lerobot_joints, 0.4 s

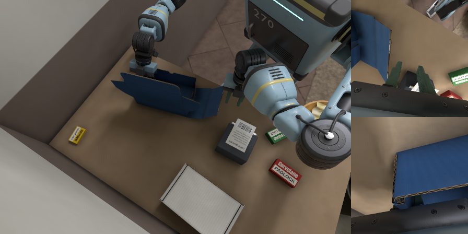R joints 55 43 -41 98 52 -69 0, 550 -249 20, 37 26 -89, -58 81 -1, 9. L joints 107 22 -105 131 -111 89 -32, 316 78 96, 15 10 -98, -58 81 0, 35. Torso joints 440. Base. Camera 694 264 818, -20 -34 -92, -81 59 -5
{"right_j1.pos": 54.9, "right_j2.pos": 42.6, "right_j3.pos": -41.0, "right_j4.pos": 98.3, "right_j5.pos": 51.8, "right_j6.pos": -69.5, "right_j7.pos": -0.4, "right_grip.pos": 8, "left_j1.pos": 107.4, "left_j2.pos": 21.8, "left_j3.pos": -104.9, "left_j4.pos": 131.5, "left_j5.pos": -110.7, "left_j6.pos": 89.3, "left_j7.pos": -32.3, "left_grip.pos": 32, "t1.pos": 439.6, "forward.pos": 0.0, "left.pos": 0.0, "turn_left.pos": 0.0}

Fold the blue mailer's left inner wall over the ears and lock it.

{"right_j1.pos": 53.5, "right_j2.pos": 42.5, "right_j3.pos": -41.0, "right_j4.pos": 98.1, "right_j5.pos": 51.0, "right_j6.pos": -67.1, "right_j7.pos": -0.3, "right_grip.pos": 7, "left_j1.pos": 104.4, "left_j2.pos": 20.8, "left_j3.pos": -107.4, "left_j4.pos": 128.0, "left_j5.pos": -115.2, "left_j6.pos": 87.2, "left_j7.pos": -33.4, "left_grip.pos": 32, "t1.pos": 439.1, "forward.pos": 0.0, "left.pos": 0.0, "turn_left.pos": 0.0}
